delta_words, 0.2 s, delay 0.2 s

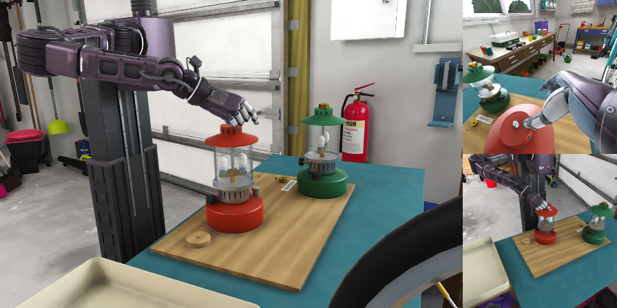R 16 165 856, 35 72 60, 87 0 -50, 43, tips 12 1 105, 12 77 106, 5 37 63, -8 33 55, -18 33 50. Base. Camera 1281, -1 28 96, 100 4 0

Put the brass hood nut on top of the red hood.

R right 81 down 45 near 25 tipaway 3 ccw 13 tipright 1 close 1t500499500m500500500r500500500l500500500 B500500500
